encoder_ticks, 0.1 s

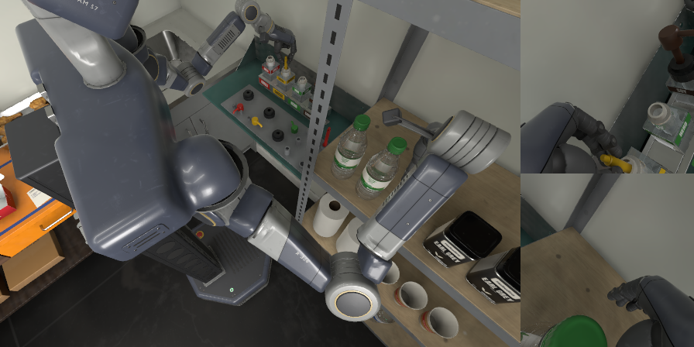R joints 63 69 -42 94 70 -99 -7, 493 -356 1230, 0 0 -100, 94 34 0, 96, tips 15 -12 123, 21 106 124, 4 106 125, -13 107 122, -28 104 102. L joints 39 46 -38 85 41 -81 -14, 593 249 1082, 5 -1 -100, -92 38 -5, 6, tips 16 -35 125, 25 -56 126, 6 -55 125, -10 -43 56, -22 -42 51. Torso joints 717. Base. Camera 59 -432 1744, 23 43 -87, 82 -57 -7
2766,2837,1571,3117,2841,918,1974,96,15,-12,123,21,106,124,4,106,125,-13,107,122,-28,104,102,2487,2572,1617,3016,2510,1122,1887,6,16,-35,125,25,-56,126,6,-55,125,-10,-43,56,-22,-42,51,717,0,0,2048

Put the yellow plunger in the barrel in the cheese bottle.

2766,2837,1571,3117,2841,917,1974,96,15,-12,123,21,106,124,4,106,125,-13,107,122,-28,104,102,2482,2584,1621,3025,2513,1105,1899,13,16,-30,125,25,-62,126,6,-62,125,-10,-42,57,-21,-42,51,717,0,0,2048
